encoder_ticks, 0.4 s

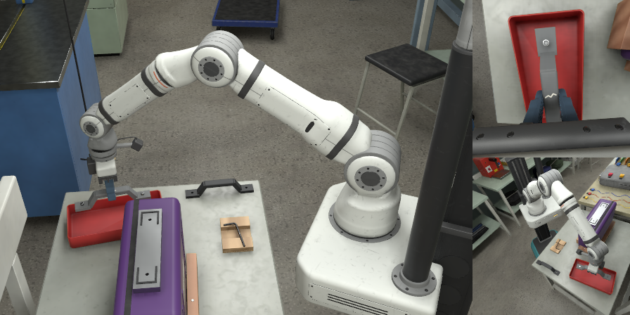R joints -7 54 75 0 52 -30, 711 85 832, 0 1 -100, -60 80 1, 23. Torso joints 479. Base. Camera -68 1035 1793, 32 -74 -59, -92 -39 -2
1965,2658,2901,2053,2635,1705,23,479,0,0,2048

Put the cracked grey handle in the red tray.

1966,2718,2896,2054,2579,1704,14,479,0,0,2048
